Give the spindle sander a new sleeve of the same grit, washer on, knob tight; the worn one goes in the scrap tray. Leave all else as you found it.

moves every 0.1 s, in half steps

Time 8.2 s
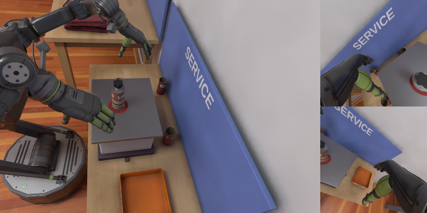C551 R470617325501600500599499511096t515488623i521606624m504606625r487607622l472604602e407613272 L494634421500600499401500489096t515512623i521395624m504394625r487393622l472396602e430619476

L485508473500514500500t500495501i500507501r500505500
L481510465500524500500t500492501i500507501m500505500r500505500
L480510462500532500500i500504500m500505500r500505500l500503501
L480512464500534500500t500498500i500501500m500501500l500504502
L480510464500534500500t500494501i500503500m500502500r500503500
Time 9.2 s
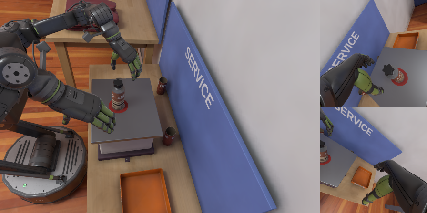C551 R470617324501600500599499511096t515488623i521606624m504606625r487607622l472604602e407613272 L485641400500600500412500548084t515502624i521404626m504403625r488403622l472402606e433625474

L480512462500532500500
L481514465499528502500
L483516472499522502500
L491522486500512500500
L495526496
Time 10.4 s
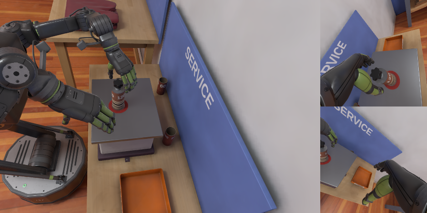C551 R470617324501600500599499511096t515488623i521606624m504606625r487607622l472604602e407613272 L481648392500600500424500565084t515502624i521404626m504403625r488403622l472402606e435631472

hold
L497496503
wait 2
L497500501t500492500i500505500m500506500r500506500l501502501
Lt500486500i500511500m500512500r500512500l501508503
L497500501t500487500i500511500m500512500r500512500l501508503
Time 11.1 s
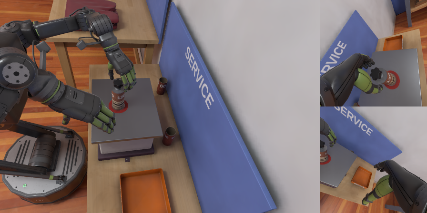C551 R470617324501600500599499511096t515488623i521606624m504606625r487607622l472604602e407613272 L481648392500600500424500565066t515493624i521412626m504412625r488412622l473408608e435631473

Lt500488500i500511500m500512500r500512500l500509502
Lt500489500i500511500m500512500r500512500l500514501
L497498501t500490500i500512500m500512500r500512500l500512500
Lt500491500i500512500m500512500r500512500l500510500
Lt500491500i500513500m500512500r500512500l500511500
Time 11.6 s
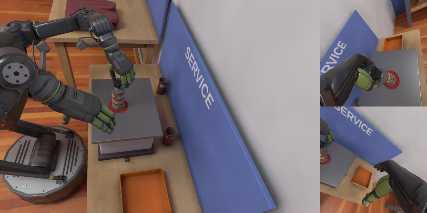C551 R470617324501600500599499511096t515488623i521606624m504606625r487607622l472604602e407613272 L481648392500600500424500565033t515479624i521430626m504431625r488431622l473425609e435631473

Lt500503500i500513500m500512500r500511500l500511500
L497498501500496500500t501493498i500504498m500500499r500502500l500506500
L497500503502476501500t502476493i499510495m500501497
L494500504502450501500t504462486i499515493m500504496
L497496503500426500500i499517494m500506497
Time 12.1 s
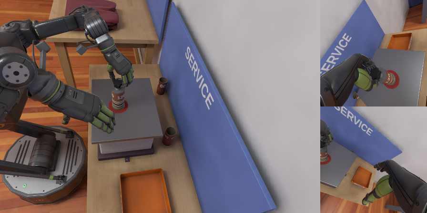C551 R469617325501600500599499511096t515488623i521606624m504606625r487607622l472604602e407613272 L481649393499600500409499542028t513475623i521430625m504433624r488435622l473433609e435628471

L499496502501410498500t506465487i499522493m501510497r500503500l500502500
L500496500501402498500t506467487i499523493e499448442
L500496500500400500500t506466487e485420430
L499496502501400498500e474408419
L499496502501402498500e469418409
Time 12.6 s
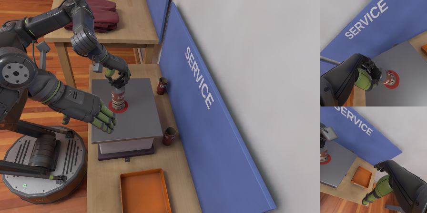C551 R470617324501600500599499511096t515488623i521606624m504606625r487607622l472604602e407613273 L480649392499600500411499454028t512475624i522431625m504433625r488438622l472435609e432611455

L499494502501418498500
L501494503501436498500t509465487m500509497
L501494503500462500500
hold
hold
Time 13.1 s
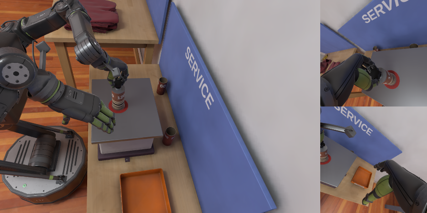C551 R470617324501600500599499511096t515488623i521606624m504606625r487607622l472604602e407613273 L480649392499600500435499424028t513475624i522431625m504434625r488438622l472435609e430606442

hold
L501496503t506473491i499517495m500507497
L501498503t502490498i499506499m500502499
Lt500501500i500499500m500499500r500499500l500499500
L501500503t500503500i500497500m500497500r500496500l500496500
Lt500504500i500495500m500495500r500494500l500494500
L500500504t502515500i500484500m501484500r500484500l499481500
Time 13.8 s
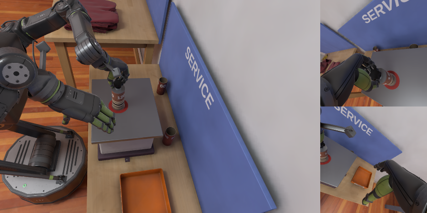C551 R470617324501600500599499511096t515488623i521606624m504606625r487607622l472604602e407613273 L480649392499600500435500424035t512480624i521428625m503430625r488434622l472432609e430606442

L504498519t503525499i500479500m501478500r500477501l500477499e496494511
L505496530t502518500i500485500e492486520
L510494530t501507500m500491500r500487499e493490517
L514496518500502500500t500499500l500497499
L524498499500506500500t500498500
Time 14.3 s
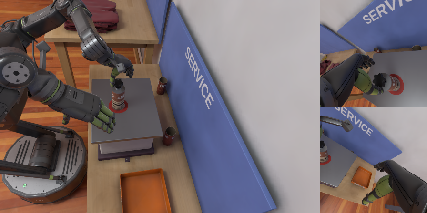C551 R470617324501600500599499511096t515488623i521606624m504606625r487607622l472604602e407613273 L484649397499600500434499425079t513502624i521408626m504409625r487409622l472408608e429604446

L533498487501512498500l500498499
L541496494499516497500t504495501r500499500
L543496510498516499500t504493501
L537498527500514500500t501490501
L522498537501514498500t498489501
